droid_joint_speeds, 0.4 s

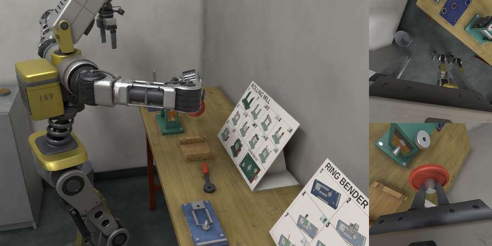R joints 89 47 -98 105 -106 44 -64, 530 -109 157, 46 43 -78, 63 46 62, 26. L joints 127 74 -96 112 -68 113 -138, 339 342 342, 0 0 -100, 0 -100 0, 110. Torso joints 439. Base. Camera -307 -1277 815, 49 74 -46, 83 -55 1

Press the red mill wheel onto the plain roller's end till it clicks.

[-0.10, 0.29, 0.06, 0.28, 0.14, -0.21, 0.47, 0.85, -0.01, 0.01, 0.00, 0.01, -0.01, -0.01, 0.00, 0.00, 0.005, 0.000, 0.000, 0.000]
